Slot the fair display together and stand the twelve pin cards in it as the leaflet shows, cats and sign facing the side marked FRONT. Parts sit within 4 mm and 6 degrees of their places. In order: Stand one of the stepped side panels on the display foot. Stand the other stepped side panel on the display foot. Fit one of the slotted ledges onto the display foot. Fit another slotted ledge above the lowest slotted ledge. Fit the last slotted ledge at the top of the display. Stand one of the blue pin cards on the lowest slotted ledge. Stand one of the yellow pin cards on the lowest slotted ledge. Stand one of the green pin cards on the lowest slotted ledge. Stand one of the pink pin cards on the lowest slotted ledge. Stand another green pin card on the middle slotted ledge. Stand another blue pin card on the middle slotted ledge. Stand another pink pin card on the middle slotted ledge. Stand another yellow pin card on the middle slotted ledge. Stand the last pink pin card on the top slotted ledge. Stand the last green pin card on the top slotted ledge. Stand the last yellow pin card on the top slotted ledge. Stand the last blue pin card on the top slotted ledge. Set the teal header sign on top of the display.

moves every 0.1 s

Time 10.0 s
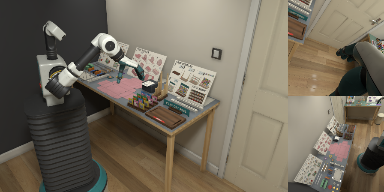C528 R484620526500600500590500544096t515488623i521606624m504606625r487607622l472604602e400620510

R500498501
hold
Ri501500500r500489501l500498501
R499499502i502500500m501500500r500458494l502476507
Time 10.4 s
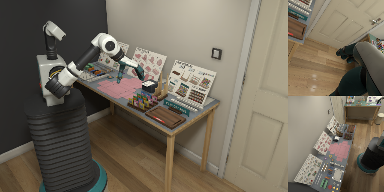C528 R484619526500600500590500544096t515488623i522605624m504606625r487599622l472602603e400620510

Ri502500500m502500500r502437467l506446496
Rm502500500r503450448l507440468
Rl505463455
Rl501490465
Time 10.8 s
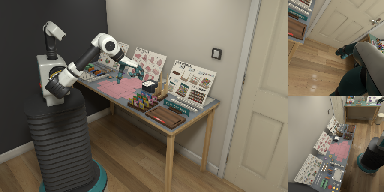C528 R484620526500600500590500544096t515488623i523606624m506606625r490539572l479538570e401620510

Rl500500486
Rt500501500i500499500m500499500r500501495l500501494
R500496501t500512501i500485501m500488500
R500491501
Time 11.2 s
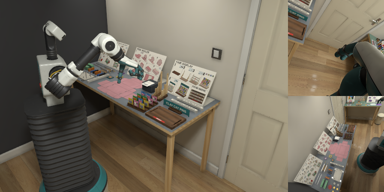C528 R484619526500600500590500544088t515495624i523596626m506599625r490540567l479539560e400620510

R499489502t500514501i501487500m500488500
R499492502t500512500i501489500m500488500
Rt500513500i500488500m500488500
Rt500512500i500488500m500488500
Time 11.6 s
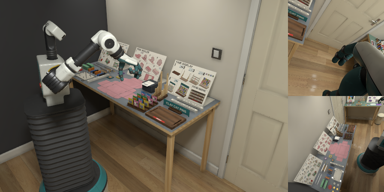C528 R484617526500600500590500544057t515511624i524580625m506584625r490540566l479539560e398614511

Rt500511500i500488500m500488500
Rt500510500i500488500m500488500
Rt500509500i500495500m500488500
R499498503t500509500i500495500m500495500
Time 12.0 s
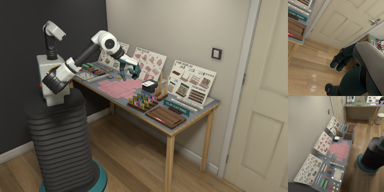C528 R484617526500600500590500544033t515522625i524569625m506571626r490540566l479539560e398614511

R499497503t500503500i500497500m500495500
R499497503t500504500i500497500
Rt500505499i499497499m500496499r500500499
Rt500502500i500499500m500499500r500500499
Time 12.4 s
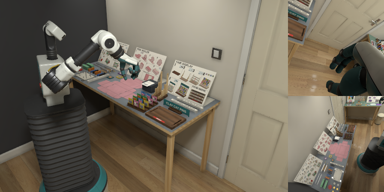C528 R484617527500600500590500544021t515529624i523565625m506565625r490540566l479539560e398614511

Rr499500500
Rr500500501
R499494501e501497500
R499487501e500489500
R498477501e498478500
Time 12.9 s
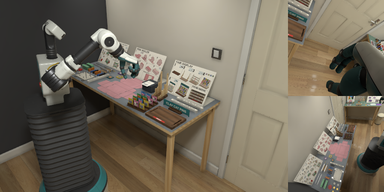C528 R484614526500600500590500544022t515528625i524565625m506565626r490540567l478539560e397612512

R499471501e497469501
R499467501e496463503
R501470502e498466502
R501473502e499470501
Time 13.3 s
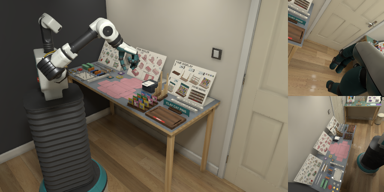C528 R483602526500600500590500544022t515528625i524565625m506565626r490540567l478539560e395598513

R502476502e501476499
R501481502e503485495
R501489502e504495495
hold
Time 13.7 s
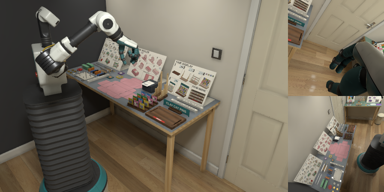C528 R484596526500600500590500544022t515528625i524565625m506565626r490540567l478539560e395590512

hold
hold
hold
hold
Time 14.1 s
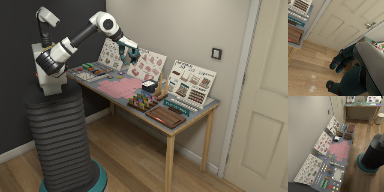C528 R484597526500600500590500544022t515528625i524565625m506565626r490540567l478539560e395591511

B501500500
R500498502 B506500502
B515500505
B524500509
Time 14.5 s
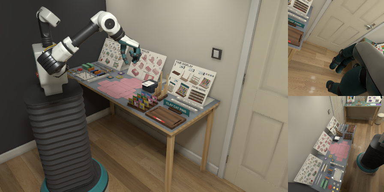C528 R487596529501600501589499545022t515528625i524565625m506565626r490540567l478539560e399590513

B532500512
B539500514
B544500515
B548500517
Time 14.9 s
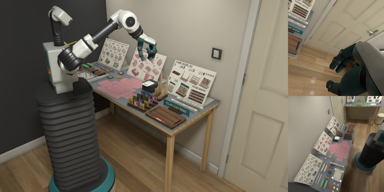C528 R508597543500600500588500548022t515528625i524565625m506565626r490540567l478539560e417590522

B550500518
B551500518
B548500517
B546500516
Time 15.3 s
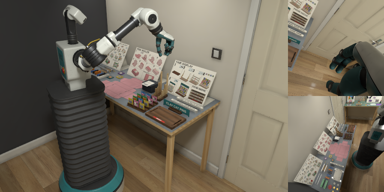C528 R530597561500600500585500553022t515528625i524565625m506565626r490540567l478539560e441590535

B541500515
B535500513
B527500510
B519500506
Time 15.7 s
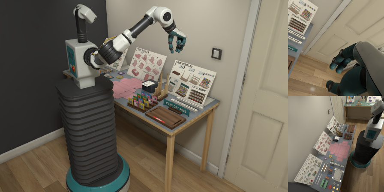C528 R545597574499600500583500556022t515528625i524565625m506565626r490540567l478539560e458590545

B509500503
hold
hold
hold
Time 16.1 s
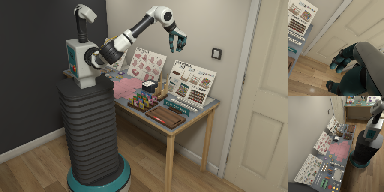C528 R545596574500600500583500556022t515528625i524565625m506565626r490540567l478539560e460591547

hold
hold
hold
hold
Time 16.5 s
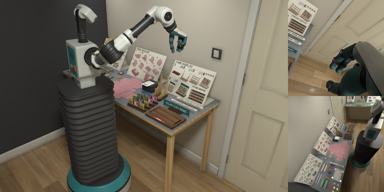C528 R546597574500600500583500556022t515528625i524565625m506565626r490540567l478539560e460590547

hold
hold
R500500502
R504505505499498500500
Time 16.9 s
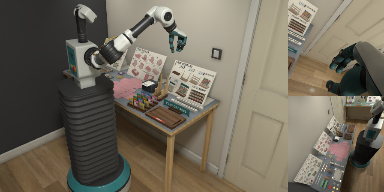C528 R546597574500600500583500556022t515528625i524565625m506565626r490540567l478539560e460590547

R510514511498495499500
R517525518496490498500
R523536525495486497500
R526547532494483496500
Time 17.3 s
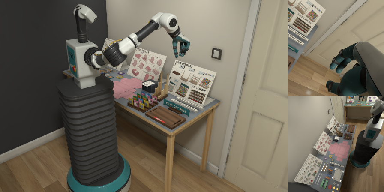C528 R553608580503600495574501567022t515528625i524565625m506565626r490540567l478539560e465594547

R527557539494480494500
R525564546495477492500
R522569552496474491500
R516574558497472490500
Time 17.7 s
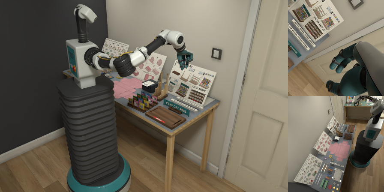C528 R563633598515598491550500587022t515528625i524565625m506565626r490540567l478539560e475609548

R509574561498471488500
R501573565501471487500
R494568565503472486500
R486561564505474485500
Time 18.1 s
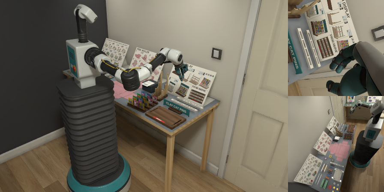C528 R563662622533594502513494599022t515528625i524565625m506565626r490540567l478539560e483631552

R481552560507476485500
R477544555508479485500
R475535550509482486500
R475526543509486488500
